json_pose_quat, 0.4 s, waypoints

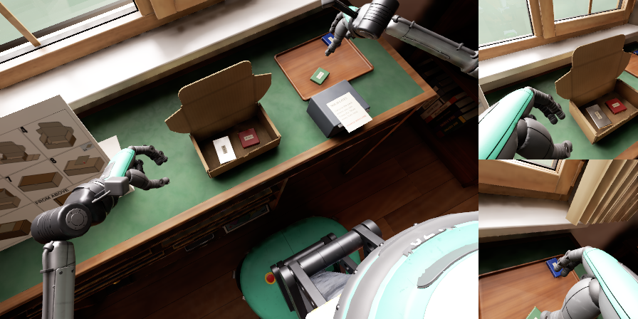R 584 -297 901, 21 14 -97, 68 -74 4, 63, tips 15 8 125, 24 85 125, 7 85 125, -10 40 66, -22 39 60. L 428 265 945, -9 -52 -85, -99 17 0, 33, tips 15 -22 124, 24 -71 125, 6 -71 125, -10 -40 66, -21 -40 59. Base. Camera 176 174 1476, 34 -12 -93, -45 -89 -5
{"right": {"position": [0.584, -0.297, 0.901], "rotation": [0.028, -0.923, -0.362, -0.126], "gripper": 0.063, "thumb": [0.015, 0.008, 0.125], "index": [0.024, 0.085, 0.125], "middle": [0.007, 0.085, 0.125], "ring": [-0.010, 0.040, 0.066], "little": [-0.022, 0.039, 0.060]}, "left": {"position": [0.428, 0.265, 0.945], "rotation": [0.210, 0.618, -0.736, 0.179], "gripper": 0.033, "thumb": [0.015, -0.022, 0.124], "index": [0.024, -0.071, 0.125], "middle": [0.006, -0.071, 0.125], "ring": [-0.010, -0.040, 0.066], "little": [-0.021, -0.040, 0.059]}, "base": [0.000, 0.000, 0.000]}

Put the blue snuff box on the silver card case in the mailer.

{"right": {"position": [0.633, -0.348, 0.880], "rotation": [0.019, -0.978, -0.142, -0.152], "thumb": [0.015, 0.007, 0.125], "ring": [-0.010, 0.041, 0.066], "little": [-0.021, 0.040, 0.059]}, "left": {"thumb": [0.015, -0.023, 0.124]}}
